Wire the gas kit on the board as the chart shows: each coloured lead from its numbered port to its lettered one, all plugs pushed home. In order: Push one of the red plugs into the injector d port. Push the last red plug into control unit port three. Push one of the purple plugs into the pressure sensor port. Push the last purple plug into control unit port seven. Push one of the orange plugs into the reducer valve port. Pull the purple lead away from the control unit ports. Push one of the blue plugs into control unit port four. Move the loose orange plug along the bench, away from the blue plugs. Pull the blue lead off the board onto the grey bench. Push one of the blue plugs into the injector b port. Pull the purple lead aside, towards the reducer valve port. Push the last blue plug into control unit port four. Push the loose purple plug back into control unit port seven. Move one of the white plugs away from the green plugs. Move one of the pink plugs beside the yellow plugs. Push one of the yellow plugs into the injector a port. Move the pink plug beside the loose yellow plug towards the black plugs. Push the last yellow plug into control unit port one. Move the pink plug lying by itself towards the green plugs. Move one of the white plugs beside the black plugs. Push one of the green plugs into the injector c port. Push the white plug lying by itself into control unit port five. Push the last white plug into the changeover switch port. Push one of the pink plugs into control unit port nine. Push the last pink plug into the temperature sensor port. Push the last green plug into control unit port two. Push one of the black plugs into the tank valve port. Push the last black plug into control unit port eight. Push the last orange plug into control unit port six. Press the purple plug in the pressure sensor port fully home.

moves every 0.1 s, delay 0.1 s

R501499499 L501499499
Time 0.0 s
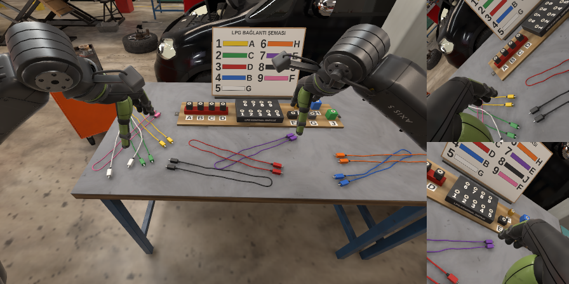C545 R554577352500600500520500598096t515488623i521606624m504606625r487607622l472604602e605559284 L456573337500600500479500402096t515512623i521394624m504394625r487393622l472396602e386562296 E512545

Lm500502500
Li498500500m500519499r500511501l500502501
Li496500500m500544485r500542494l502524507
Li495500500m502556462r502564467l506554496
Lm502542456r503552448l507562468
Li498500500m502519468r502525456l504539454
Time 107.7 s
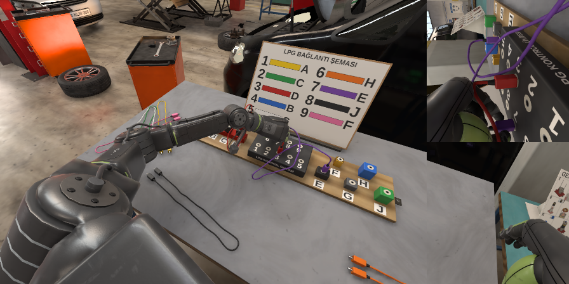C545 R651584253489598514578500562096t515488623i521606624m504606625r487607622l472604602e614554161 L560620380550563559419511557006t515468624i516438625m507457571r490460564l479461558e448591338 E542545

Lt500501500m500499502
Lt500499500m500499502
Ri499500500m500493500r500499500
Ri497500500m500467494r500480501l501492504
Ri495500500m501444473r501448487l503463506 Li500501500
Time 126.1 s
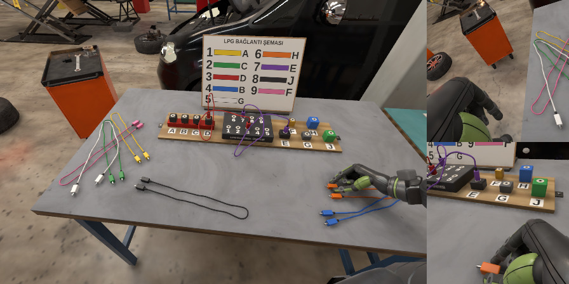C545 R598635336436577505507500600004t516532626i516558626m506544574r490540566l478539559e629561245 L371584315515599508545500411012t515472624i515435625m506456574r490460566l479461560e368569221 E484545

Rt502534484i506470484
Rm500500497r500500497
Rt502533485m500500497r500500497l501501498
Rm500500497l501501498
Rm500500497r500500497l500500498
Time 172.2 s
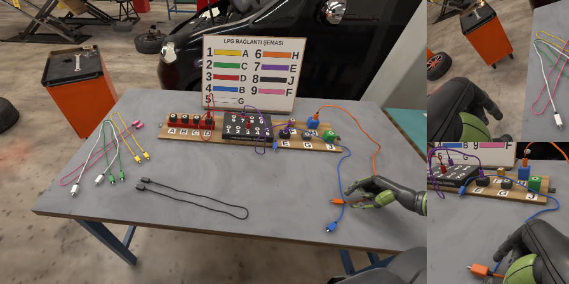C545 R601630322435576503505500600012t515528625i515566626m507544574r490540566l478539560e609600226 L371584315515599508545500411012t515472624i515435625m506456574r490460566l479461560e368569221 E484545

R491509501
R493508501
R494507501
R495505500
R497503500
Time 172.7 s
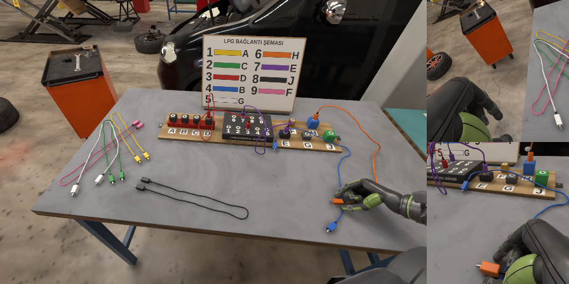C545 R596634323436576504506500600012t515528625i515566626m507544574r490540566l478539560e606602225 L371584315515599508545500411012t515472624i515435625m506456574r490460566l479461560e368569221 E484545

R498502500
hold
Rt499505500i501494500
hold
Rt499506500i501494500
Rt499507499i500494500
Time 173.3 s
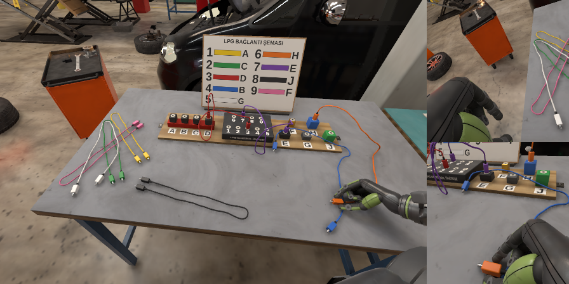C545 R596635323436577504506500600009t516529625i516562626m507544574r490540566l478539560e606602225 L371584315515599508545500411012t515472624i515435625m506456574r490460566l479461560e368569221 E484545

Rt499508499i500494500
Rt499508499i501493500
Rt499509497i501493497
Rt501521493i504482492m500500498r500500497l501500498
Rt502532486i506472485m500500497
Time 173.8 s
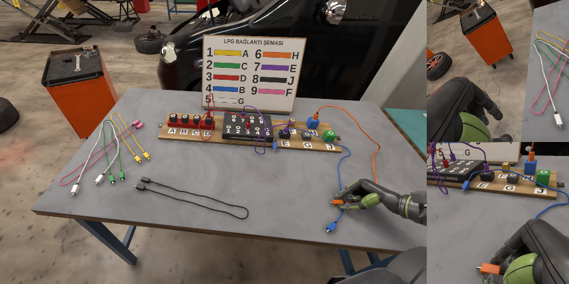C545 R596634323436576504506500600004t516532626i516557627m507544574r490540566l478539560e606602225 L371584315515599508545500411012t515472624i515435625m506456574r490460566l479461560e368569221 E484545

Rt502534484i505471484m500500497r500500497l501500497
Ri504471484m500500497r500500497l501500497
Rt502533485m500500497r500500497
Rm500500497r500500497l500500498
Rm500500497r500500497l500500498
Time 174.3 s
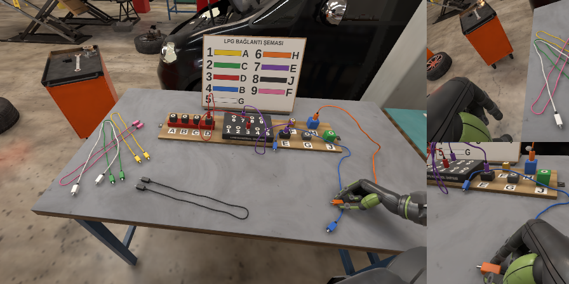C545 R595635322436576504506500600002t517533625i516556625m507544570r490540562l479539556e606602225 L371584315515599508545500411012t515472624i515435625m506456574r490460566l479461560e368569221 E484545

hold
R500500501m500500497r500501497l500501498
R500495501
R501488501
R507483501t502526490i504477489m500500497r500501498l500501498
R515483502t502517494i503485494
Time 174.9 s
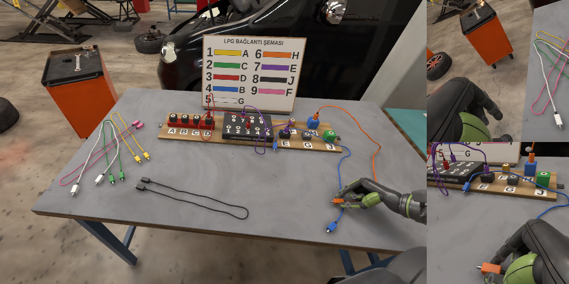C545 R595632323436577504506500600002t516533625i516556625m507544565r490541558l478540553e607602224 L371584315515599508545500411012t515472624i515435625m506456574r490460566l479461560e368569221 E484545

R531488506t501516495i502486495m500501498r500501499
R545494508i501485494r500502499l500501499
R549497509l500501500
R545500508t502518494i503483493
R530508506t503521493i504480492
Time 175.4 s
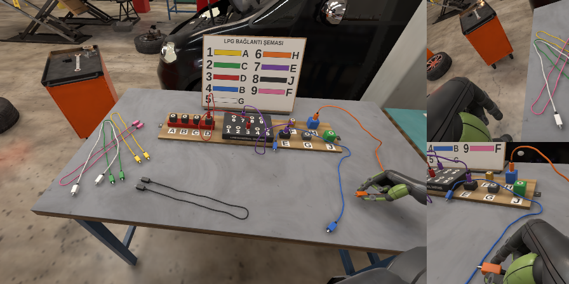C545 R613627326436576504506500600003t516533625i516557626m507545562r490543556l478542551e613598232 L371584315515599508545500411012t515472624i515435625m506456574r490460566l479461560e368569221 E484545

R514515503t503524491i504477490
R504516501t503527490i503474488
R500513500t504524491i498475488
R499507500t506516495i500483493r499500500
Rt506516495i502484494
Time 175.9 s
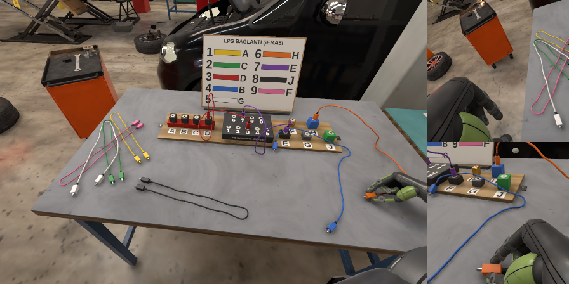C545 R622634327436576504506500600002t514534625i516557626m507545562r490543556l478542551e614598238 L371584315515599507545500411012t515472624i515435625m506456574r490460566l479461560e368569221 E484545

hold
Rt502516495
hold
Rt500512497i502488496
Rt500504499i501496499
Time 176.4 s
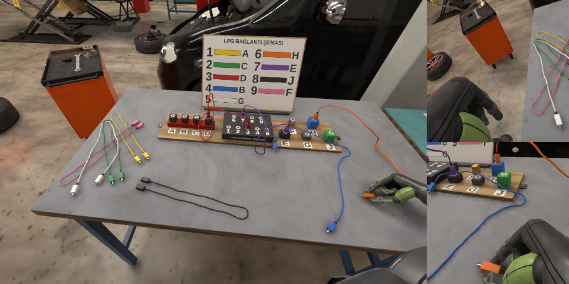C545 R622634327436577504506500600003t518533625i516557626m507545562r489543556l478542551e614598238 L371584315515599508545500411012t515472624i515435625m506456574r490460566l479461560e368569221 E484545

Rt500499500i500501500
Rt500497500i499503500
Rt500495500i499505500
Rt499493499i499509499m500499505r500498504l501498503
Rt498496499i499507499m500499504r500499503l500499503
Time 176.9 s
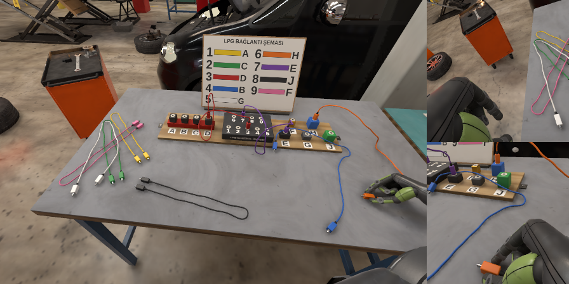C545 R622634327436577504506500600007t518530625i515560626m507545563r489543556l478542551e614598238 L371584315515599508545500411012t515472624i515435625m506456574r490460566l479461560e368569221 E484545

Rt498500499i500504499m500499508r500498507l500499504
Rm499500504r500500504l500499502
Rt499502500i500499500m499501504l501498504
Rm500500502r500500502
Rm500500502r500500502l501499503
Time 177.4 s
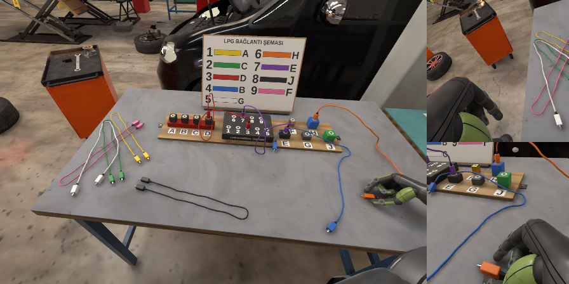C545 R622634327436577504506500600013t516528624i515567625m506544570r490541563l478539557e614598238 L371584315515599508545500411012t515472624i515435625m506456574r490460566l479461560e368569221 E484545

Rm500500502r500500502
R500498500m500500502r500500502l500500502
R501493500m500500502
R501485500r500499501
R502474499m500500501e508488497
R503465500
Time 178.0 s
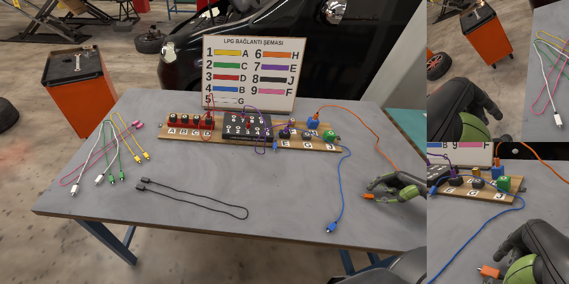C545 R622630327436577504506500600012t515528624i515566625m506544574r490541566l478539560e614597238 L371584315515599507545500411012t515472624i515435625m506456574r490460566l479461560e368569221 E484545

R503461501500500498500
R501461504500501495500
R495463515499502493500
R487468526499502491500
R480478535499502490500
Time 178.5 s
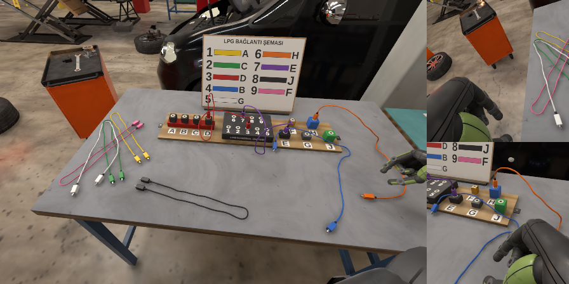C545 R622610332442582505508500600012t515528624i515566625m506544574r490540566l478539560e619589238 L371584315515599508545500411012t515472624i515435625m506456574r490460566l479461560e368569221 E484545

R476489540499503490500e512481522
R474495543499503490500
R474497543499503490500
R474497543499503490500
R474498543499503490500
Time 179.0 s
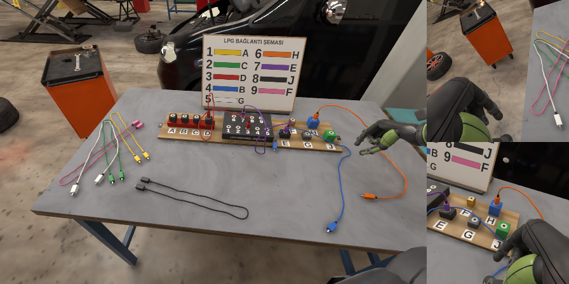C545 R610606354459591505513501599012t515528624i515566625m506544574r490540566l478539560e625578251 L371584315515599507545500411012t515472624i515435625m506456574r490460566l479461560e368569221 E484545

R474498543499503490500
R474498543499503490500
R474498543499503489500
R475497543499504489500
R476497542499504490500e473448556
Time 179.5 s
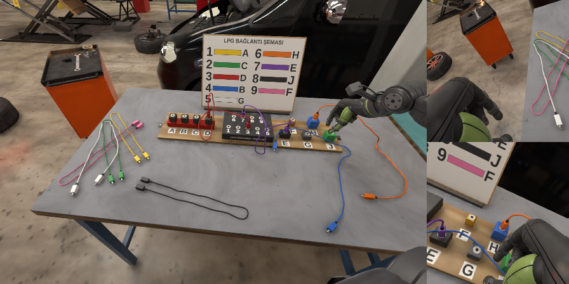C545 R596606377478597503518501598012t515528624i515566625m506544574r490540566l478539560e626555275 L371584315515599507545500411012t515472624i515435625m506456574r490460566l479461560e368569220 E484545

R475498541499503490500e464456555
R477501536498503490500e460466550
R483503528499503490500e462477541
R490513516499502492500e471488528
R496520506499502494500e478494520
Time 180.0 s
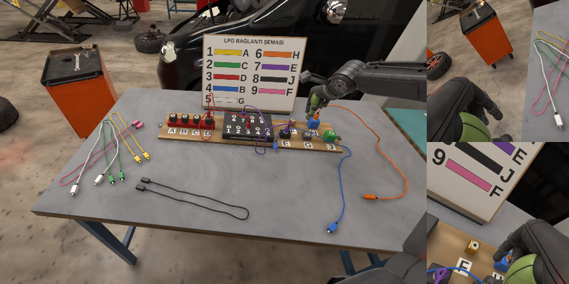C545 R585607396496600500523500597012t515528624i515566625m506544574r490540566l478539560e608533302 L371584315515599507545500411012t515472624i515435625m506456574r490460566l479461560e368569220 E484545

R500519501e487499512
R501514500
R501507499
hold
R500499499
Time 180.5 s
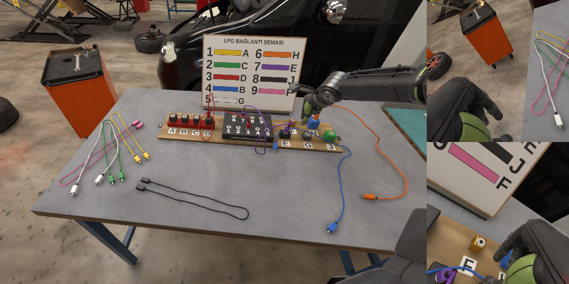C545 R585616397500600500524500597012t515528624i515566625m506544574r490540566l478539560e601532308 L371584315515599507545500411012t515472624i515435625m506456574r490460566l479461560e368569220 E484545

hold
hold
hold
R500498498
R501498498
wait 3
R499506499
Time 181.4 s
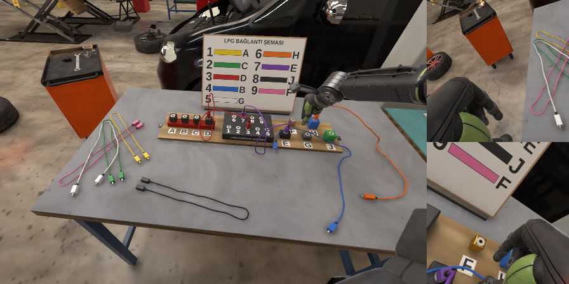C545 R585616397500600500524500597012t515528624i515566625m506544574r490540566l478539560e602532308 L371584315515599507545500411012t515472624i515435625m506456574r490460566l479461560e368569220 E484545

R498514499e492501507
R499521499e488501510
R499523499
R500520498
R501513499
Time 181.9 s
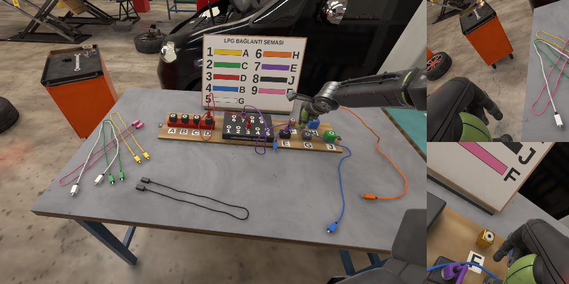C545 R585624396500600499524501597012t515528624i515566625m506544574r490540566l478539560e598534311 L371584315515599507545500411012t515472624i515435625m506456574r490460566l479461560e368569220 E484545

R501508499
R500507499
R500504499e494499504
R500503499e493497504
hold
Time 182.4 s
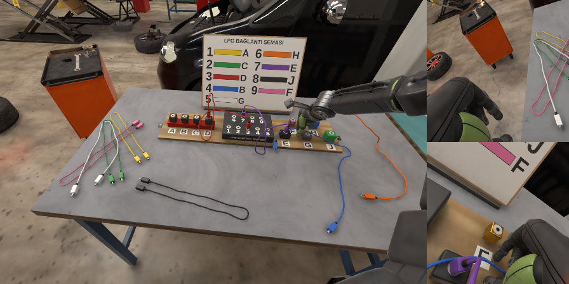C545 R585630396500600500524500597012t515528624i515566625m506544574r490540566l478539560e596536313 L371584315515599507545500411012t515472624i515435625m506456574r490460566l479461560e368569220 E484545

hold
hold
Rt499504500i500496500
hold
Rt500504500i501496500
Rt500504500i500496500
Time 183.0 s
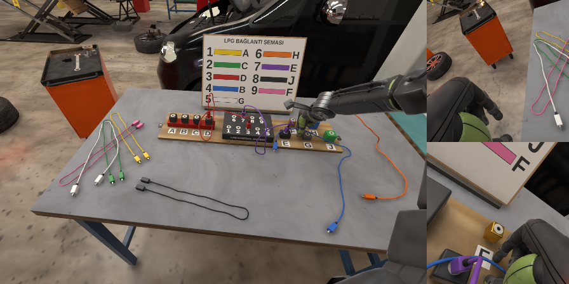C545 R585630396500600500524500597008t515531624i515563625m506544574r490540566l478539560e595535314 L371584315515599507545500411012t515472624i515435625m506456574r490460566l479461560e368569220 E484545

Rt500504500i500496500
Rt500504500i500496500
Rt500504500i501495500
Rt500504500i500495500
Rt500504500i501495500
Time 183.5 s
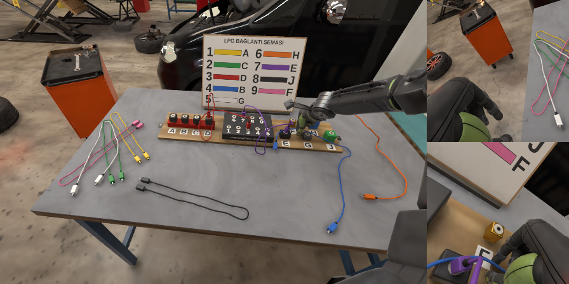C545 R585630396500600500524500597000t515536624i516558625m506544574r490540566l478539560e595535314 L371584315515599507545500411012t515472624i515435625m506456574r490460566l479461560e368569220 E484545

Rt500504500i501495500
Rt500504500
Rt500505498i500495498
Rt501515495i502484494m500500498r500500498l501501498
Rt502518493i503482492m500500497r500500497l501501497
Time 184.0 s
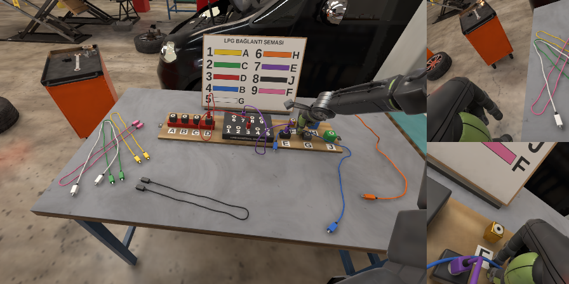C545 R585630396500600500524500597000t515541625i517552626m506544574r490540566l478539560e595535314 L371584315515599507545500411012t515472624i515435625m506456574r490460566l479461560e368569220 E484545

Rt502516494i503483493m500500497
R500494499t503526488i505474487m500500497r500500497l501500497
R500487499t504530485i505470483m500500497r500500497
R500481499m500500497l501500498
R500480499m500500497r500500497l500500498
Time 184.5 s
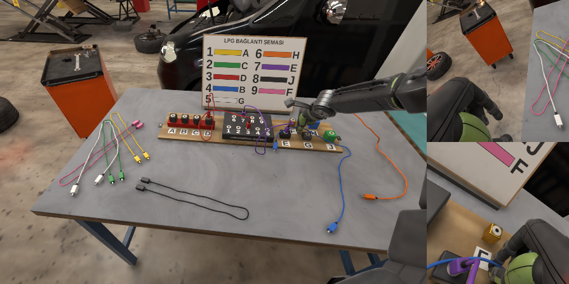C545 R585628396500600500524500597000t513543624i518550625m506544570r490540562l479539556e596534313 L371584315515599507545500411012t515472624i515435625m506456574r490460566l479461560e368569220 E484545

R500480499m500500497l500500498
R501480499m500500497r500501497l500500498
R500484499m500500497l500501498
R500492499r500501498
R500497499m500501498r500501498
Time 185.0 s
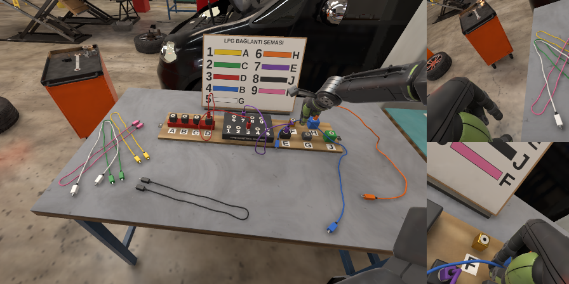C545 R585618396500600500524500597000t512543624i517550625m506544565r490541558l479540553e598530310 L371584315515599507545500411012t515472624i515435625m506456574r490460566l479461560e368569220 E484545

Rl500501499
Rr500501499
Rr500502499l500501499
hold
R500495500
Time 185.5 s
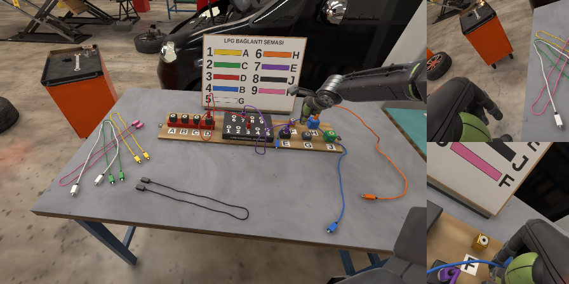C545 R585618396500600500524500597000t512543624i517550625m506545563r490542556l478541551e598530310 L371584315515599507545500411012t515472624i515435625m506456574r490460566l479461560e368569220 E484545

R500489502
R501482503
R501476504
R501472506
R501469506
